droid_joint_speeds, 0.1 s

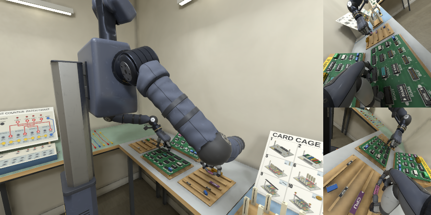R joints 21 42 -37 76 86 -69 -87, 446 -267 33, 0 0 -100, -2 100 0, 18, tips 17 23 107, 17 69 108, 7 44 67, -10 41 60, -21 40 54. L joints 13 29 -42 94 55 -56 -44, 417 87 32, 0 0 -100, -29 96 0, 35, tips 15 -13 112, 15 -81 113, 6 -44 74, -10 -41 66, -22 -39 60. Torso joints 860. Base. Camera -169 -650 506, 60 78 -18, 79 -61 0

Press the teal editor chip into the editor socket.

[0.02, -0.32, -0.26, 0.40, -0.46, 0.19, 0.70, 0.96, 0.000, 0.000, 0.000, 0.000, 0.000, 0.000, 0.000, 0.000, 0.000, 0.000, 0.000, 0.000, 0.000, 0.000, 0.000, -0.62, -0.14, 0.94, 0.22, -1.27, 0.17, 1.76, 0.63, 0.000, 0.000, 0.000, 0.000, 0.000, 0.000, 0.000, 0.000, 0.000, 0.000, 0.000, 0.000, 0.000, 0.000, 0.000, 0.005, 0.000, 0.000, 0.00]
